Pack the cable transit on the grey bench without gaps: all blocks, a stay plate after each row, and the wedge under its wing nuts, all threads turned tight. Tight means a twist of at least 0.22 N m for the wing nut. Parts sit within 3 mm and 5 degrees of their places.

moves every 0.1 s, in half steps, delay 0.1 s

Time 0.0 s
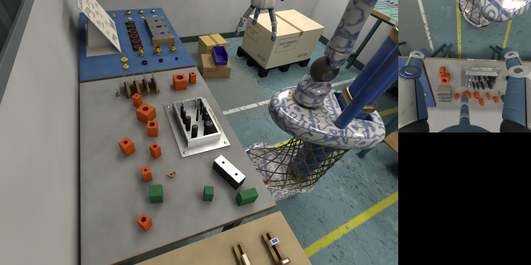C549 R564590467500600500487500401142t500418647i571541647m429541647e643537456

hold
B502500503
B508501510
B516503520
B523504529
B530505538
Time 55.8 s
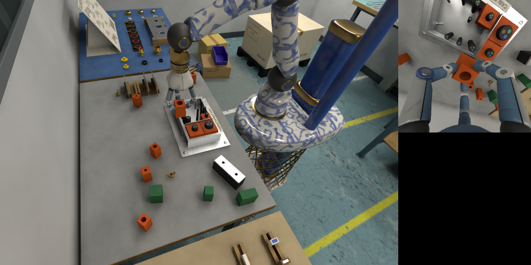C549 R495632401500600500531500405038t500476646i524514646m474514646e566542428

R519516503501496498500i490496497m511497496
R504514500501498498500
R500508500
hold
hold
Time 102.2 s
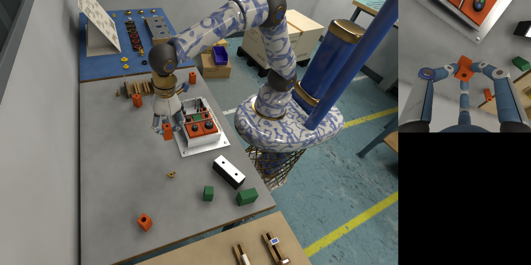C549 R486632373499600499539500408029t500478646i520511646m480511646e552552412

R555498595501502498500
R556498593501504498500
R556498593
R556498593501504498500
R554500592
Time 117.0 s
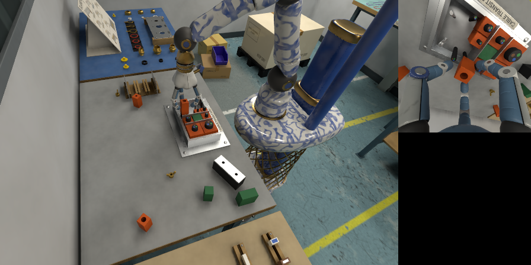C549 R497642412501600491533491406051t500466647i529517647m471517647e566542429

R499496502489500499500t500505500i496498500m505497500
Rt500505500i496498500m505497500
R500500500t500505500i496498500m505497500
Rt500505500i496498500m505497500
Rt500505500i496498500m505497500
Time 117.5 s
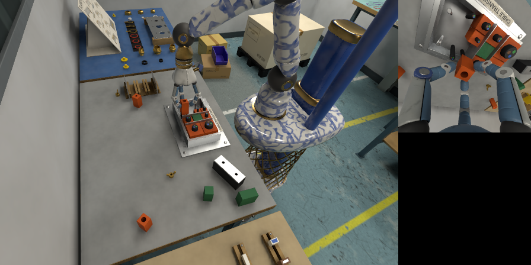C549 R497641413503599484533484407040t500472647i525514647m476513647e566542431

Rt500505500i496498500m505497500
Rt500505500i500500499m501500499
Rt500501499i497498499m504498498
Rt500504498i492496497m508496496
Rt500505497i489494496m511494495
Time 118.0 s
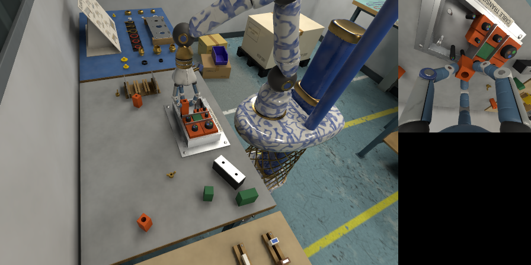C549 R497641413503599484533484407031t500479647i523513647m480511647e566542431

Ri490495496m510495496
R500498500m510496496
R501492498504500500500
R501486494511500501500i491496497
R502482492515500502500
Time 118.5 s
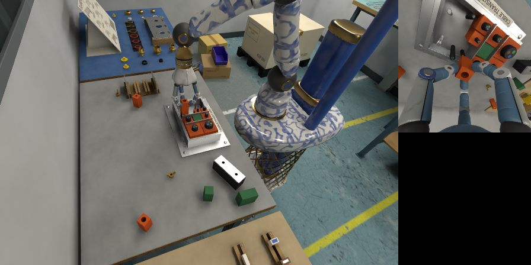C549 R497640413503599485533485407028t500479646i521511646m481510646e566542430

R502480492517500503500
R502482497513500501500
R506486501509502500500
R516494509
R524498514502500501500
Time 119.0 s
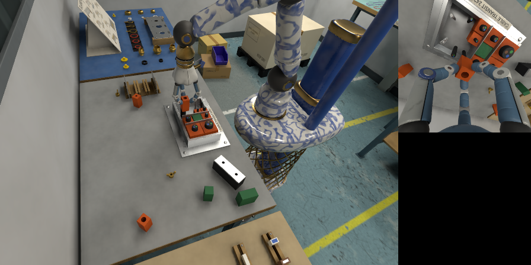C549 R498636412502600497532497405028t500479646i521511646m481510646e569541429

R523498513
R517500510
Ri490497496m510497496
hold
hold
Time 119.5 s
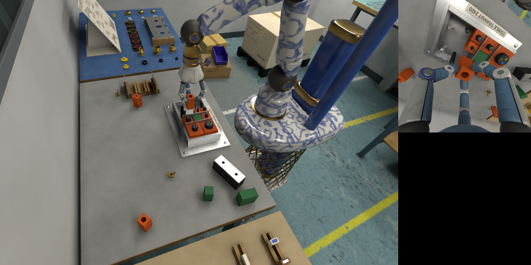C549 R502636414501600498532498405028t500479646i521511646m481510646e574540430

R501510503499498497500
R501522503500498496500
R499528502
R500528500
R503524499
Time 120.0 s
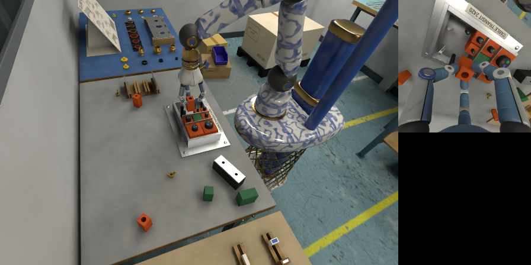C549 R502640415503600498533497406028t500479646i521512646m481510646e571540429

R502518497
R501508494
R503502495
R503498495
R501498494t500504499m510498497
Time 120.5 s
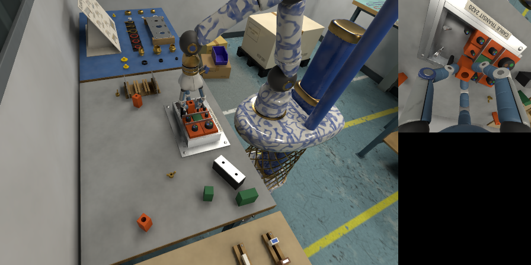C549 R503644414503600498533497406028t500479646i521512646m481510646e569541429

hold
hold
R501494503
R500486504
R498472503
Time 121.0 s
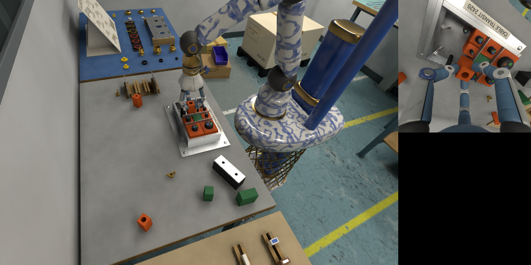C549 R503643413503600498533497406028t500480646i521512646m481511647e570541429

R497460501
R492458498
R483466493
R476478489
R472490489
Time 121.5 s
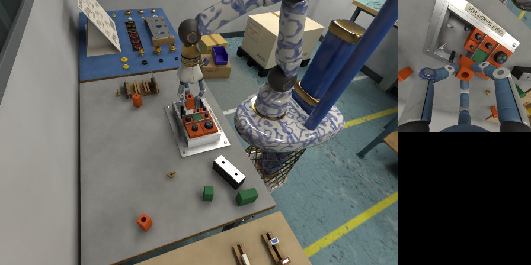C549 R501634413503600498533497406028t500480646i521512646m481511647e572540429

R482500492
R490506497
R498508499
R500508500
hold
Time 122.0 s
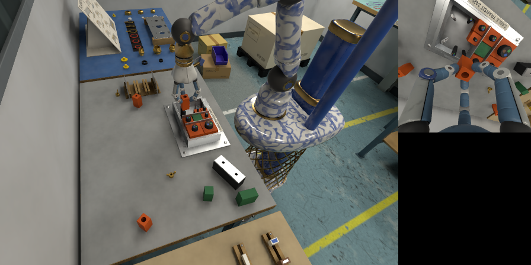C549 R497634411503600498533497406028t500480646i521512646m481511647e568541428

R500502500
hold
hold
R510498506499500502500
R518498512500502504500
R524502515500502504500
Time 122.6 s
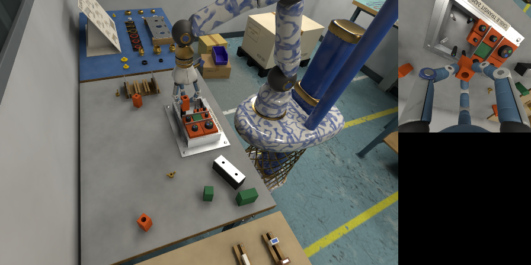C549 R497635411503600498533497406028t500480646i521512646m481511647e569541429

R524508514
R516520509
R507530504
R502538501
R503542499
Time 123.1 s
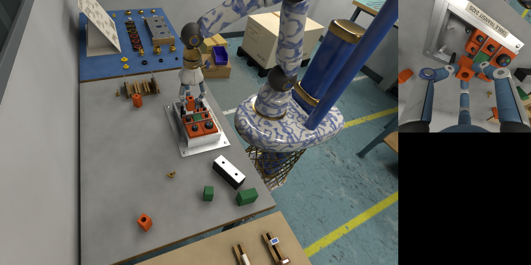C549 R502638414501600498532497405028t500480646i521512646m481511647e572540430

R503536499
R501528498
R502516497
R503506495
R501500494
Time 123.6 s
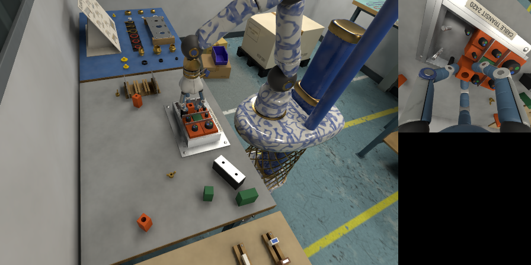C549 R503648414501600498532497405028t500480646i521512646m481511647e569541429

R501498494t500503499i490498496m511498496
hold
R502500497
R501500498
R500498500
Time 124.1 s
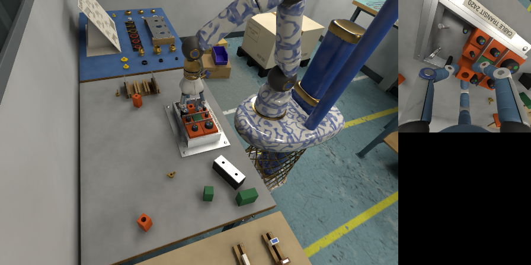C549 R503648413501600498532498405028t500480646i521512646m481511647e569541428

R498492503t500502499
R497482505
R499468506
R501458503
R498454499
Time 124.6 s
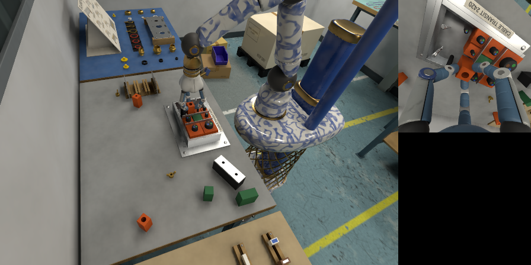C549 R503644414501600498532497405028t500479646i521512646m481511647e571541429

R495456497
R489464496
R481474494
R475486491
R475496488
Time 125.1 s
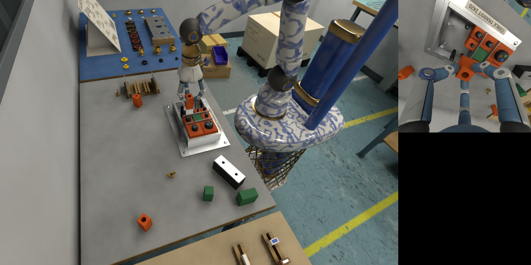C549 R501634413501600498532498405028t500479646i521512646m481511647e573540430

R483502493
R492506498
R500508500
R500508500
R500506500
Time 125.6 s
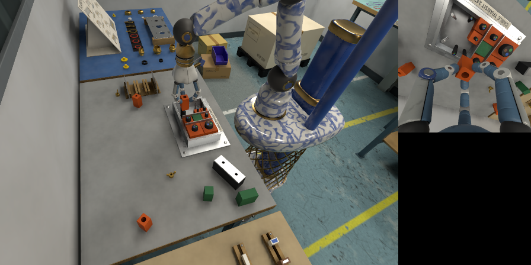C549 R497634411501600498532497405028t500479646i521512646m481511647e569541429

hold
hold
hold
R502502501
R502506501499500502500
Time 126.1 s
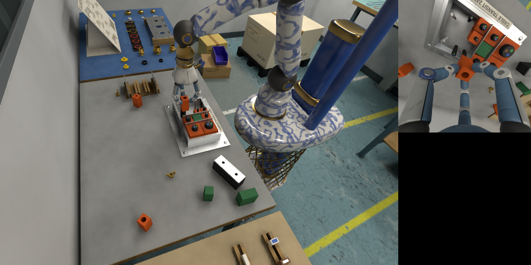C549 R497635411501600498532497405028t500479646i521512646m481511647e569541429

R502510501
R499514502
R499516502
R500516500
R500516500
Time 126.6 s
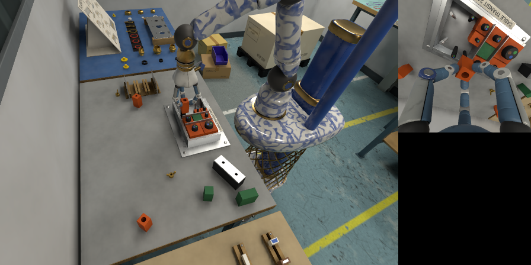C549 R497639411500600497532497405028t500479646i521512646m481511647e568541428

R500518500
R500520500
R503520499
R503524499
R502528501
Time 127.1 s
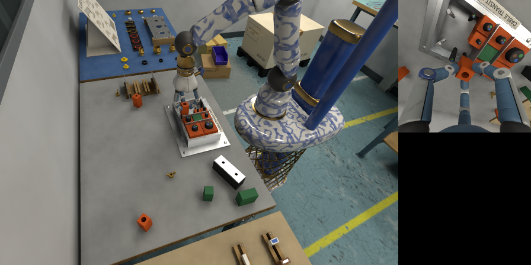C549 R497644411500600497532497405028t500480646i521512646m481511647e566542428

R500522500i489497496
R502512501
R502504501i490497497
Ri490497496
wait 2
R502498501t500501499i495499498m506499498
Rt500501500i500500501m501500500
